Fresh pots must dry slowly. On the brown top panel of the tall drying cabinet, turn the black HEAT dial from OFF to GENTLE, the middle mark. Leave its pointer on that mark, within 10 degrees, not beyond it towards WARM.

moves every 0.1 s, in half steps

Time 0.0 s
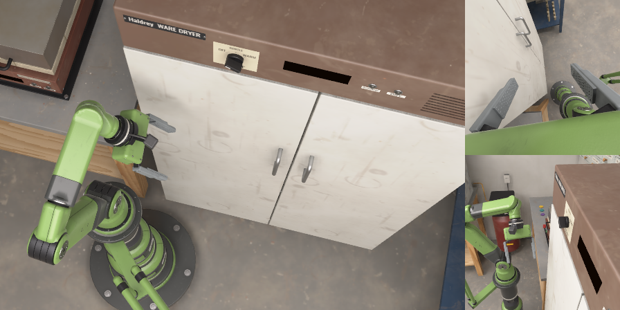C573 R472870363560580494486503401104

R500500500500500500494
R516492498501496491500
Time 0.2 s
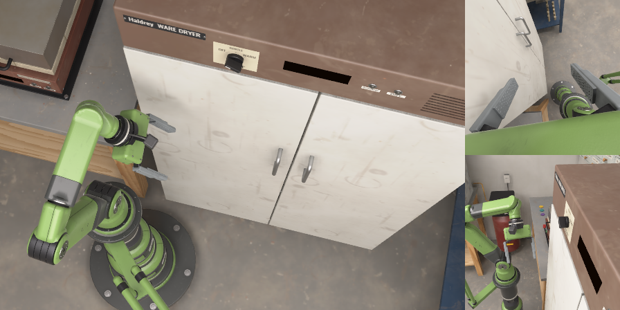C573 R473870363560580494486503401104

R541482494502488478487
R560468489503482464500
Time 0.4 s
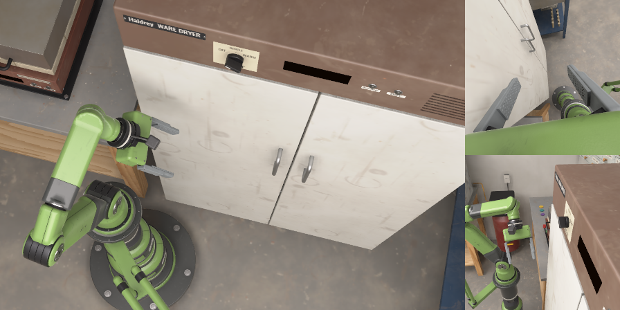C573 R477868362567575498491505401091

R568456488504478455494
R569444485501480448500
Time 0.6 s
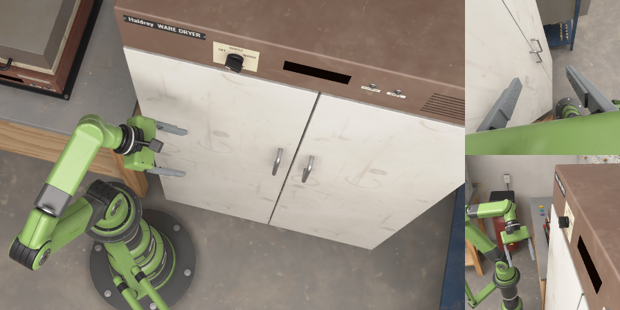C573 R484864361577564504499507400085

R563436486497482445493
R557430486492486443500
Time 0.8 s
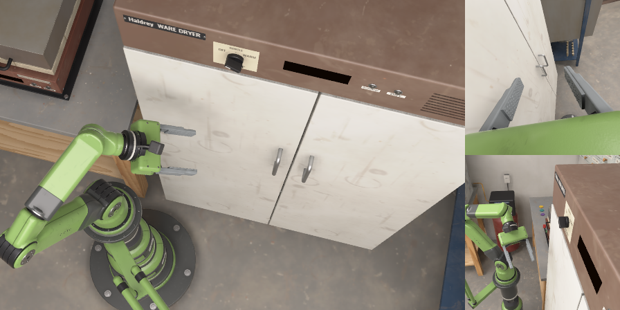C573 R490858360587548508506506400078

R551426486490488444494
R545426489487490445500
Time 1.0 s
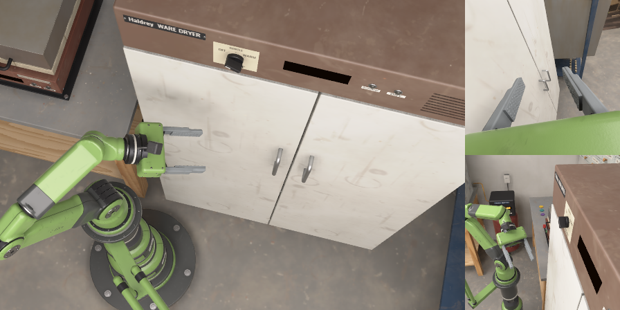C573 R495851358594532510510501401072

R540424488483492446494
R537424496479492446500
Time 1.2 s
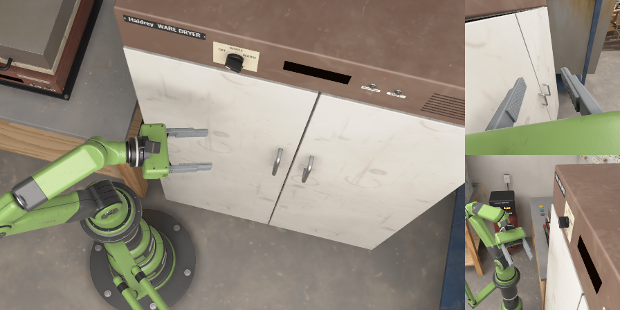C573 R499843358598516511512493401066

R535424501475490448493
R534426510474486452500
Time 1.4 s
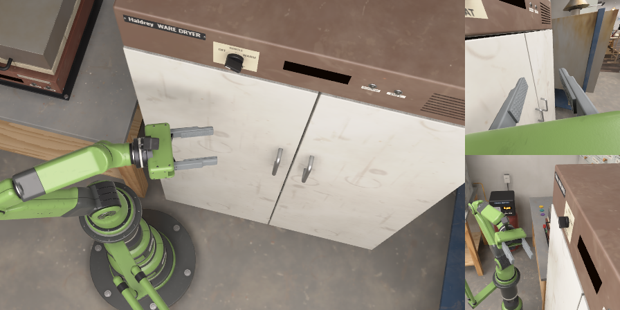C573 R502836358599499514513482402059

R535432516475480458500
R530434522474474463494
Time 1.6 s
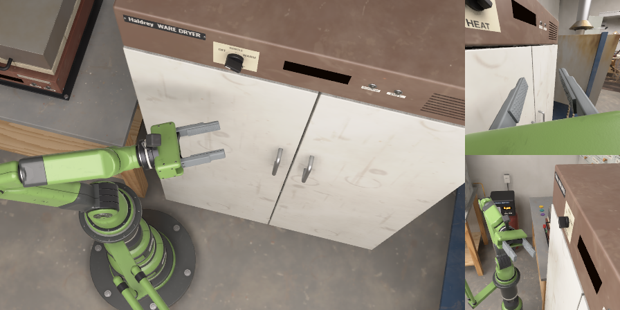C573 R506830360597488521517472405057

R527434526477468468500
R526432526477464470494
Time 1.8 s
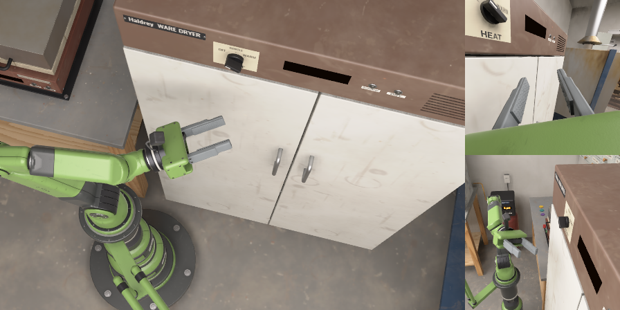C573 R508823362593480532524463410051

R519430527479458474500
R510424526480454476493
